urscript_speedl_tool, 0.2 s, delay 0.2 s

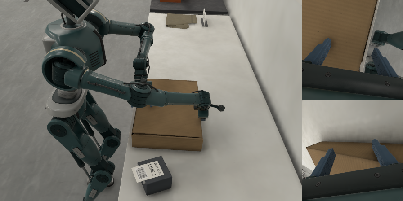R 273 927 1113, 18 79 58, -4 59 -80, 79. L -39 912 1141, 3 90 -42, -100 6 5, 87. Base. Camera 1811, 1 61 79, 100 -1 0

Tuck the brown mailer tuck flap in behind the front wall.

speedl(in_tool([0.000, 0.000, 0.000, 0.00, 0.00, 0.00]), a=5) # right
rq_move(72) # right
speedl(in_tool([-0.006, 0.001, 0.012, 0.00, 0.00, 0.00]), a=5) # left
rq_move(53) # left
set_base([0.000, 0.000, 0.00])
